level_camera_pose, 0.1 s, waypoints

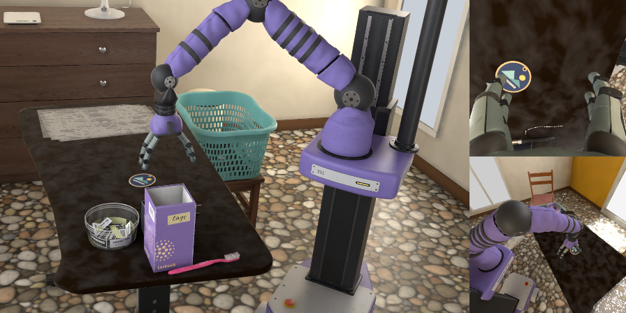R -137 763 1530, 6 100 2, 92 -6 38, 126, tips 18 -74 147, 18 74 147, -18 74 147, -18 -74 147. Camera 824, 4 43 90, 100 -8 0
R466691633506600502592494538126t500500500i500500500m500500500r500500500

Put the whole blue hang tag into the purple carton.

R466692633505600502592494538126
